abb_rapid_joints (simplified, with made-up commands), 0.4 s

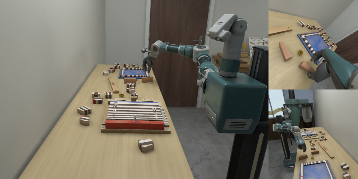R joints 34 108 -40 66 86 -59 34, 334 -785 919, 0 0 -100, 45 -89 0, 36, tips 15 21 124, 23 72 126, 6 73 125, -10 40 66, -22 39 60. Torso joints 520. Base. Camera 448 888 1316, -1 -95 -32, -100 0 3
MoveAbsJ [33.7,107.6,-40.4,65.5,85.6,-59.0,33.8], v10, fine, tool0;
g_MoveTo 36.3;
Set_thumb [15.0,21.3,124.4];
Set_index [23.3,72.4,125.5];
Set_middle [6.0,72.8,125.0];
Set_ring [-9.9,40.4,66.1];
Set_little [-21.5,38.8,59.9];
Set_torso [520.5];
Set_base [0.0,0.0,0.0];

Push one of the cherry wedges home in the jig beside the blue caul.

MoveAbsJ [31.4,104.6,-40.5,62.1,82.6,-58.4,38.0], v100, fine, tool0;
g_MoveTo 36.4;
Set_thumb [15.1,21.5,124.4];
Set_ring [-10.0,40.2,65.5];
Set_little [-21.3,38.7,59.9];
